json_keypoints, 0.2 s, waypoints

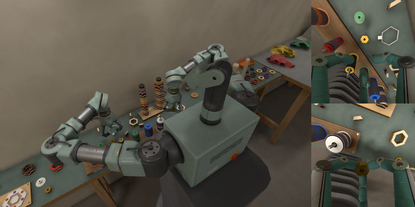R 377 -101 146, 0 0 -100, -23 -97 0, 25, tips 0 -23 132, 17 9 132, -17 9 132. L 456 270 130, 0 0 -100, 100 -4 0, 44, tips 0 31 133, 26 -15 133, -26 -15 133. Base. Camera -229 330 924, 64 -33 -69, -52 -85 -7
{"right": {"points": [376.9, -100.5, 266.4, 381.8, -79.1, 146.3, 371.5, -122.5, 146.5], "thumb": [0.0, -22.6, 132.0], "index": [16.9, 8.6, 131.7], "middle": [-17.0, 9.2, 132.1]}, "left": {"points": [456.7, 270.3, 249.6, 488.5, 268.5, 129.5, 424.0, 270.9, 129.7], "thumb": [0.0, 30.6, 133.0], "index": [26.0, -14.9, 132.6], "middle": [-26.4, -14.6, 132.5]}, "base": [0.0, 0.0, 0.000]}

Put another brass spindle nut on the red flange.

{"right": {"points": [381.1, -54.7, 269.1, 377.0, -40.1, 149.2, 382.8, -69.5, 149.1], "thumb": [0.0, -16.8, 129.2], "index": [10.7, 4.4, 127.7], "middle": [-10.0, 2.9, 127.3]}, "left": {"points": [478.4, 288.1, 216.9, 510.6, 287.2, 96.9, 446.0, 288.0, 96.9], "index": [25.9, -15.0, 132.9], "middle": [-26.7, -14.8, 132.7]}, "base": [0.0, -0.2, 0.000]}
